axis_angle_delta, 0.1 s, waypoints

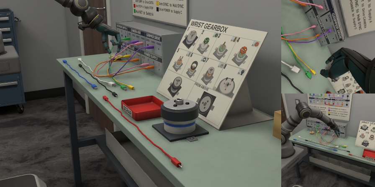R 525 -297 945, 3 -37 -93, 100 0 3, 13, tips 13 21 104, 13 57 105, 5 37 62. Base. Camera 73 -1727 1224, 35 89 -30, 93 -37 -4

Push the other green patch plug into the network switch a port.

position: 0.3 -6.0 -6.5; rotation: 0.07 -0.69 -0.72 0.9; gripper: 1.3; thumb: 0.0 0.0 0.0; index: 0.0 0.1 0.1; middle: 0.1 0.0 0.0
base: -0.1 0.0 0.0
